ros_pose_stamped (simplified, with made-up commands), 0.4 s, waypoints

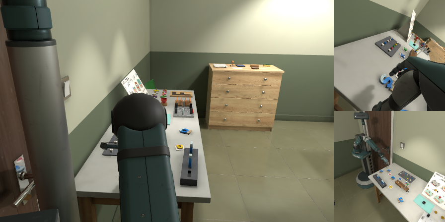R 78 687 87, -13 3 -99, 24 97 0, 54, tips 15 -1 125, 15 94 125, 6 44 74. Base. Camera 16 -158 635, 24 91 -35, 97 -25 2
pose: {position: {x: 0.0776, y: 0.6867, z: 0.0866}, orientation: {x: -0.120, y: -0.990, z: -0.009, w: 0.069}}
gripper: {position: 0.0544}
thumb: {thumb_x: 0.0145, thumb_y: -0.0005, thumb_z: 0.1245}
index: {index_x: 0.0149, index_y: 0.0938, index_z: 0.1254}
middle: {middle_x: 0.0065, middle_y: 0.0438, middle_z: 0.0740}
base: {forward: 0.0000, left: 0.0000, turn_left: 0.000}

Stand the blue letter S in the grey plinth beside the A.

pose: {position: {x: 0.0932, y: 0.7518, z: 0.0488}, orientation: {x: -0.128, y: -0.989, z: -0.011, w: 0.072}}
gripper: {position: 0.0361}
thumb: {thumb_x: 0.0146, thumb_y: 0.0122, thumb_z: 0.1246}
index: {index_x: 0.0149, index_y: 0.0802, index_z: 0.1256}
middle: {middle_x: 0.0065, middle_y: 0.0439, middle_z: 0.0742}
